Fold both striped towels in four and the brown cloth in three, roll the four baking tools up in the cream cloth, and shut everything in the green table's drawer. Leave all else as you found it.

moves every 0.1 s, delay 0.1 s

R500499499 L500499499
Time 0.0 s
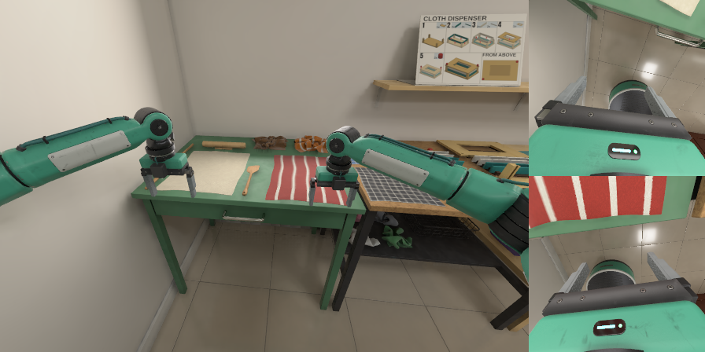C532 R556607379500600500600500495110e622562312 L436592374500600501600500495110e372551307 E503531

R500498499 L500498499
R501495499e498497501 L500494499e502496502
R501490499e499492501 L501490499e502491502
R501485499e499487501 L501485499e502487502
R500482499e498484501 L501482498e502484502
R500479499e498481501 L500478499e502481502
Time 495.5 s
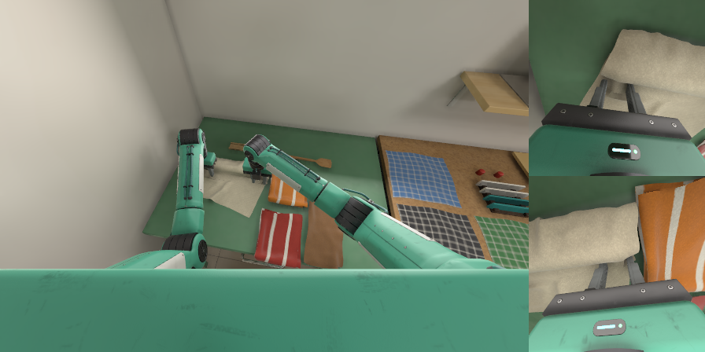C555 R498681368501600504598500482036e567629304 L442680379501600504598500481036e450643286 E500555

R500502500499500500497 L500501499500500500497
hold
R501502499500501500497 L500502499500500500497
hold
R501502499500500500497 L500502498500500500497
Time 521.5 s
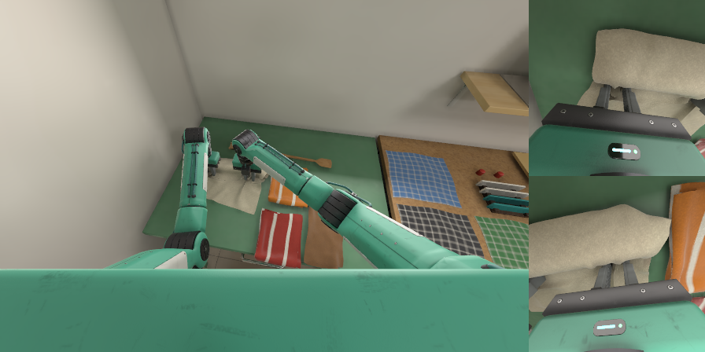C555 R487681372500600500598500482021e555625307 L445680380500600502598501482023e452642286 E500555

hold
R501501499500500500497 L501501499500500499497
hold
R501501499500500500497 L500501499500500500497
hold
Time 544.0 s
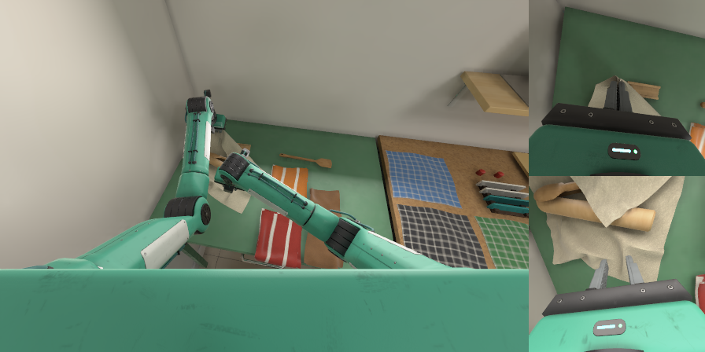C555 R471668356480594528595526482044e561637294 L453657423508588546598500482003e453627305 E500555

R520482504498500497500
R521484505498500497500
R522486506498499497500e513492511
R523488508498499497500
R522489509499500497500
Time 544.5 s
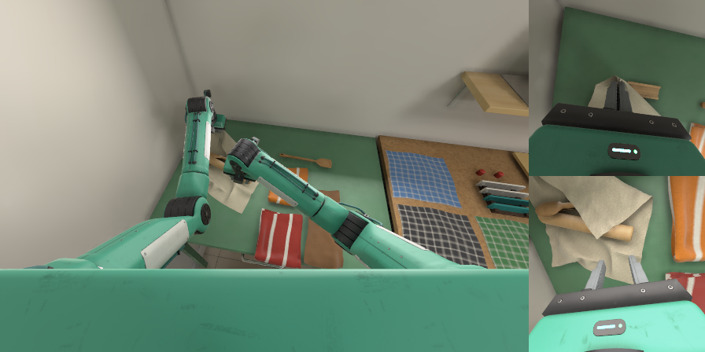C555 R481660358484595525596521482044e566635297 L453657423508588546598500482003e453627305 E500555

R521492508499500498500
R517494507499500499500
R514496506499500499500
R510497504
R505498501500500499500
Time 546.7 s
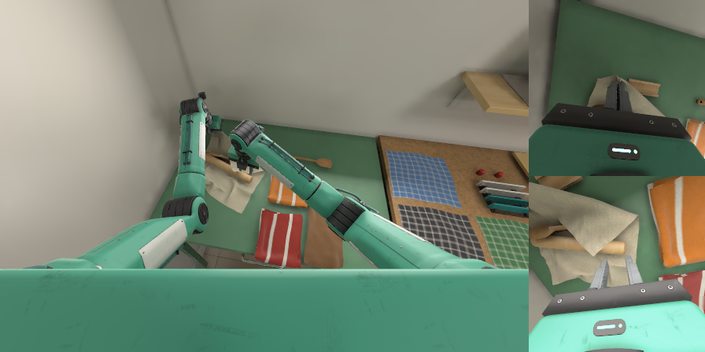C555 R485660368494599514594511468032e561629303 L451659422516589544598491482003e451627305 E500555

R483506509494509498500 L495503496498500495500
R484506509494509498500 L495503496498501495500
R486504508494507498500 L496503496498500495500
R489503506495506499500 L496502496499500496500
R491502504497505499500 L498501497499500497500
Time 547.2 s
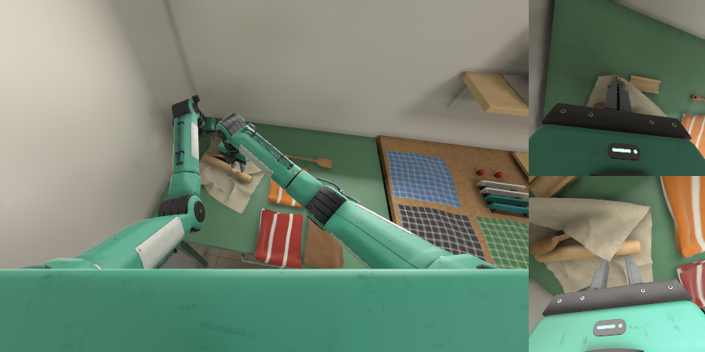C555 R476663373499600502588502453032e546622308 L448662420524588540597481482003e449627306 E500555

R494502502498504499500 L499501497
R497500501 L499499498500500499500
hold
hold
hold
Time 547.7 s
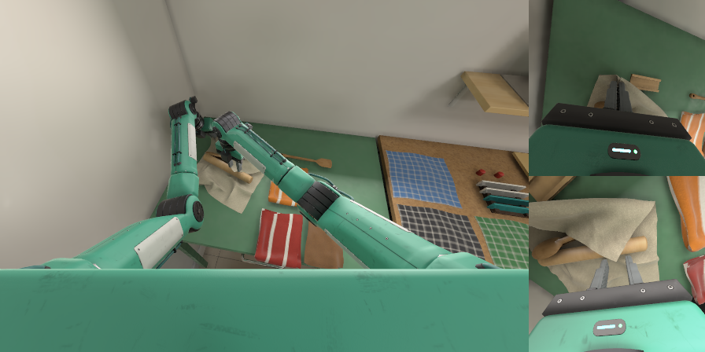C555 R474664374500600500586500449032e541619309 L447662419527588540596479482003e448627306 E500555

hold
hold
R501498499 L502498499
R502498499
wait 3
R500499500500500500475
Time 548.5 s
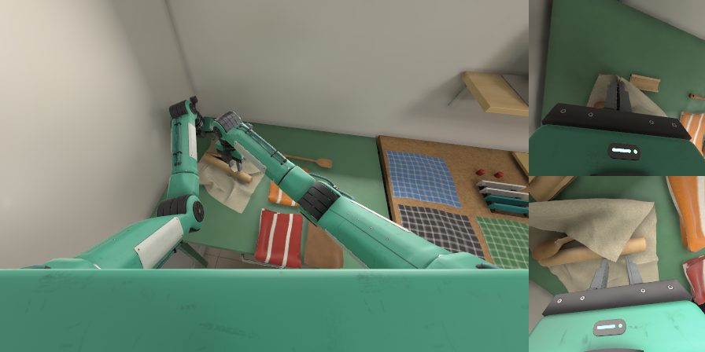C555 R474664374500600500586500449032e541619309 L448662419527588540596479482003e448627306 E500555

R500500502
R500500504 L501499498
R501501505 L501499497
R500502506 L502499496
R500504506 L502500495
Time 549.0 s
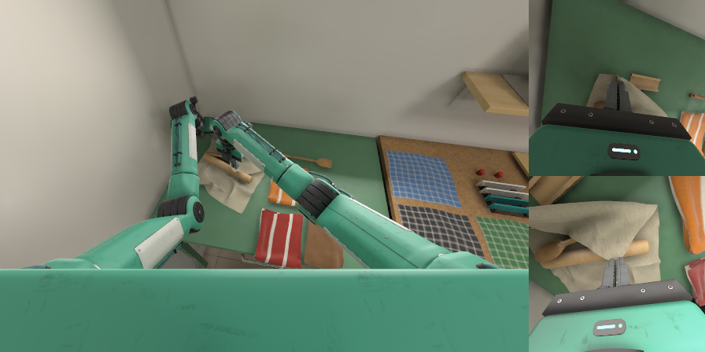C555 R474665376500600499586499449004e540617310 L448662419527588540596479482003e448628305 E500555

R500506505 L502501493
R501508502 L502501491
R501507500501500501500 L503501491
R501505499 L503501492
R501504499 L502501494
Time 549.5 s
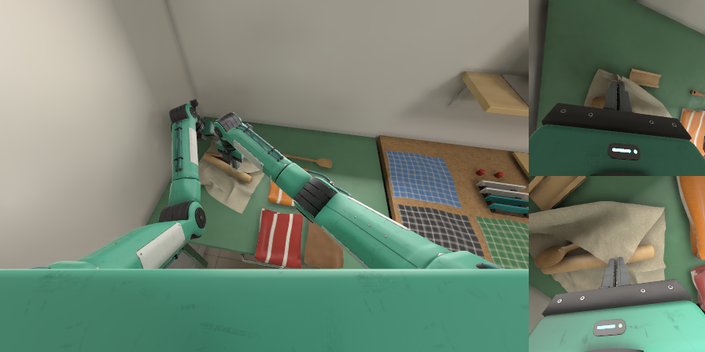C555 R474669379500600500586500449004e538616311 L448663415527588540596479482003e449630302 E500555

R501503499 L502501495
hold
hold
hold
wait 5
R500500499
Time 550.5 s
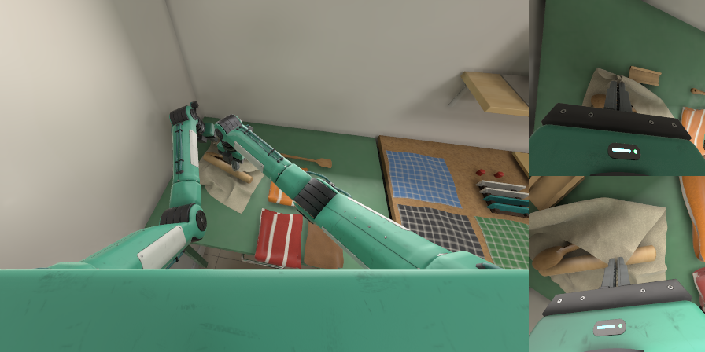C555 R474670379500600500586501449004e538617310 L449664414527588540596479482003e450632301 E500555

hold
R501500499
hold
R501500498
hold
hold
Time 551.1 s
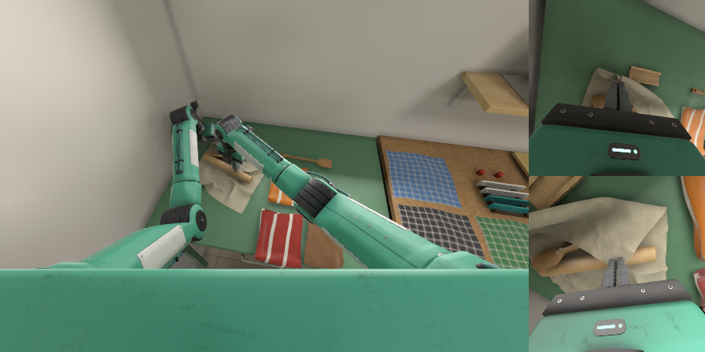C555 R474671379500600500586501449004e538617310 L449664414527588540596479482003e450632301 E500555

R501499499
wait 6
R501499499
R501500499
hold
R501500499
R501500499
hold
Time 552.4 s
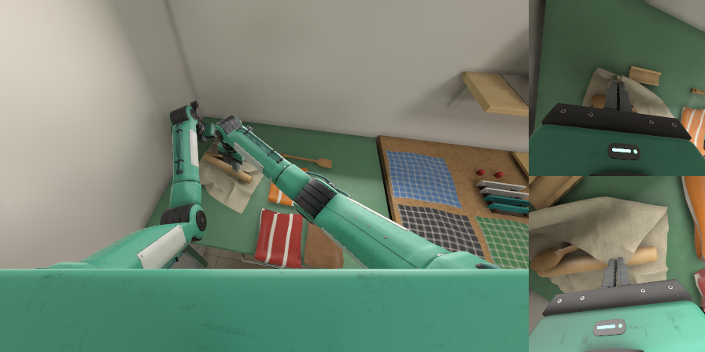C555 R474671379500600500586500449004e538617310 L449664414527588540596479482003e450632301 E500555

hold
hold
R501500499
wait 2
R500500498
hold
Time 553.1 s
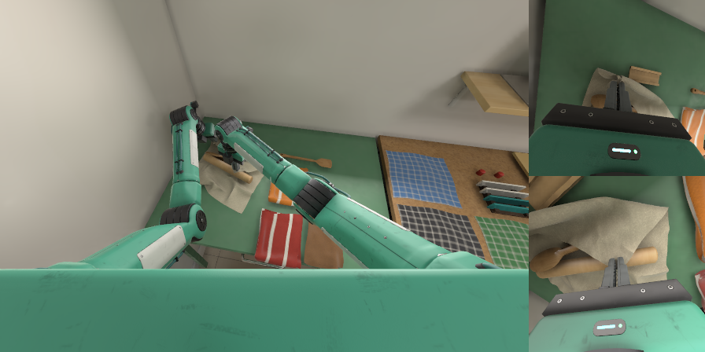C555 R474672379500600500586500449004e538617310 L449664414527588540596479482003e450632301 E500555

R501500499
hold
hold
hold
R501500498
R500500497
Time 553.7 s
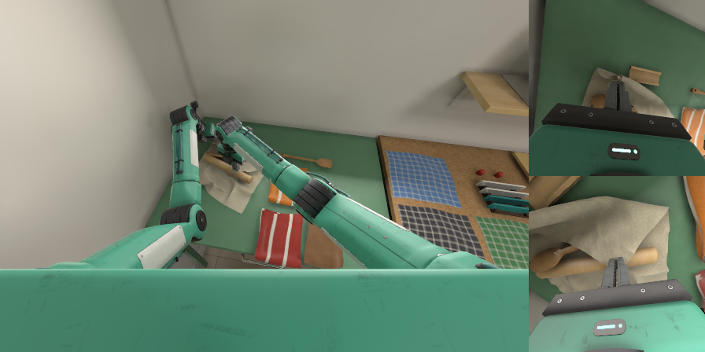C555 R474672379499600500586501449004e538617310 L449664414527588540596479482003e450632301 E500555

R499500496
R499500496
R499500495
R498500493
R497500492
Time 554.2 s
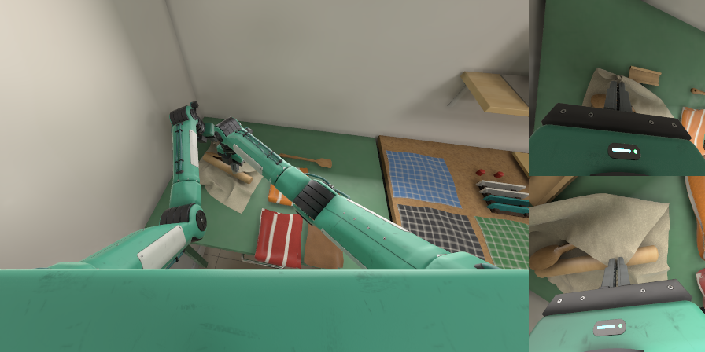C555 R473672377499600500586501449004e538618309 L449664414527588540596479482003e450632301 E500555

R497500492
R498500493
R498500494
R499500495
R499500496
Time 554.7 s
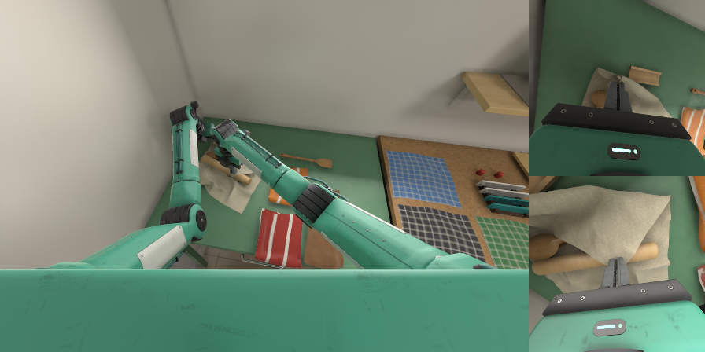C555 R471672374499600500586501449004e538619308 L449664414527588540596479482003e450632301 E500555

R500500497
hold
hold
hold
hold
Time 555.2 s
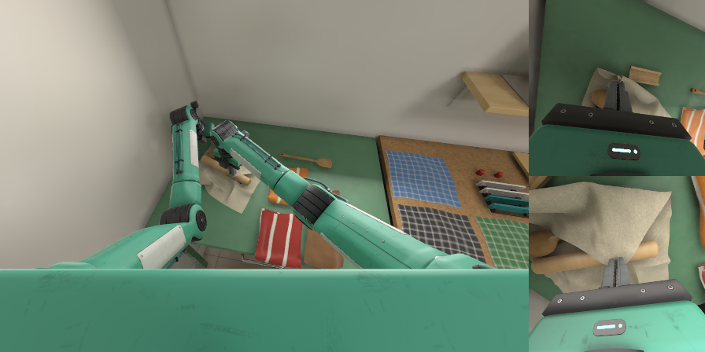C555 R470672373500600500586501449004e537620307 L449664414527588540596479482003e450632301 E500555

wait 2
R501498499
R502498500
R502497501
R502495501
R502493501
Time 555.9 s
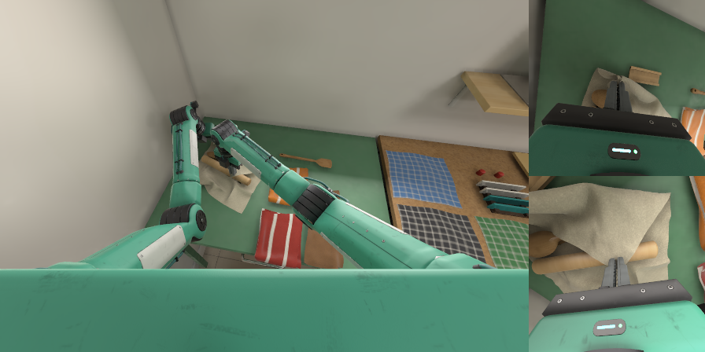C555 R471671374500600500586500449004e538619308 L449664414527588540596479482003e450632301 E500555

R503492501500500499500
R502493500
R502495500
R502496500
R502496500
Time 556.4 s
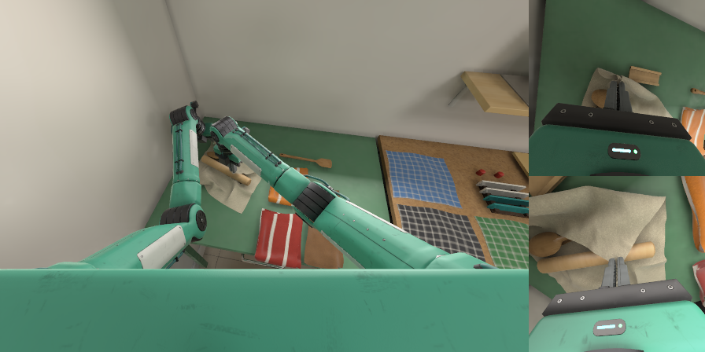C555 R472669375500600500586500449004e538618309 L449664414527588540596479482003e450632301 E500555

hold
hold
hold
R501499499500500500536
hold
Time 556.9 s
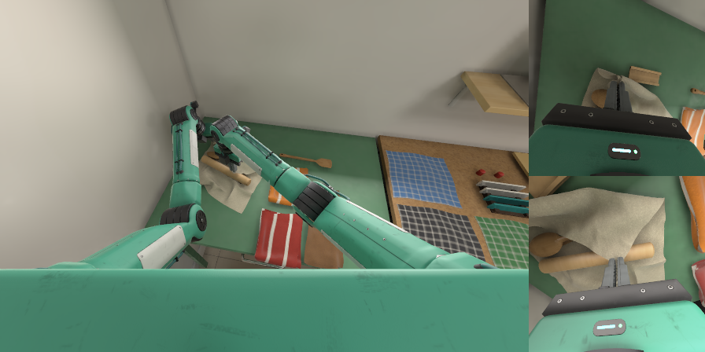C555 R472668375500600500586500449004e538618309 L449664414527588540596479482003e450632301 E500555

hold
hold
hold
hold
hold
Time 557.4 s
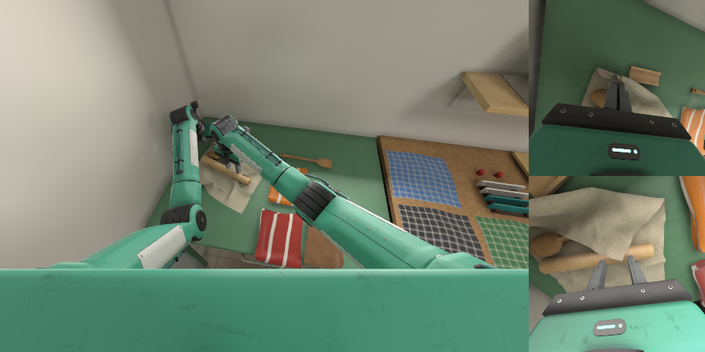C555 R472668375501600500586500449040e538618309 L449664414527588540596479482003e450632301 E500555

hold
hold
hold
hold
hold
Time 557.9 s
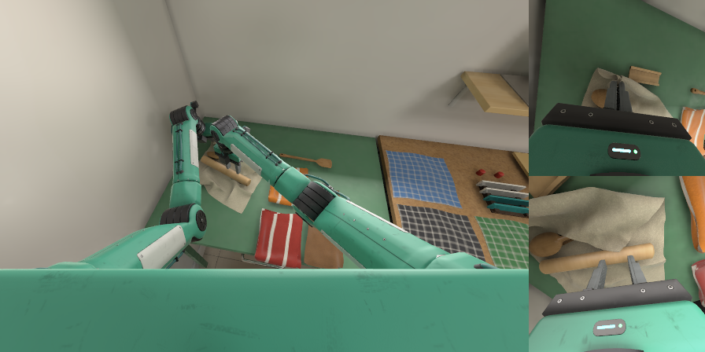C555 R472668375501600500586500449040e538618309 L449664414527588540596479482003e450632301 E500555

hold
R500499501500500500506
R500499503
R500499505
R500499507500500501500
R499499510
